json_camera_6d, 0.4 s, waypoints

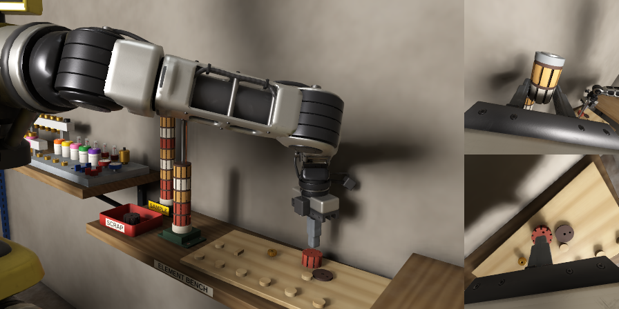R 189 201 877, 4 97 25, 44 21 -87, 0. L -292 -202 1084, 94 -4 33, 33 21 -92, 44. Base. Camera 442, 3 -98 -21
{"right": {"position": [0.189, 0.201, 0.877], "rotation": [0.895, -0.149, 0.421, 0.444, 0.210, -0.871], "gripper": 0.000}, "left": {"position": [-0.292, -0.202, 1.084], "rotation": [0.033, -0.978, -0.207, 0.329, 0.206, -0.922], "gripper": 0.044}, "base": [0.000, 0.000, 0.000]}

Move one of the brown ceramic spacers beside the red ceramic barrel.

{"right": {"position": [0.195, 0.204, 0.855], "rotation": [0.998, -0.059, 0.026, 0.038, 0.215, -0.976], "gripper": 0.058}, "left": {"position": [-0.292, -0.203, 1.084], "rotation": [0.032, -0.978, -0.208, 0.329, 0.207, -0.922], "gripper": 0.034}, "base": [0.000, 0.000, 0.000]}
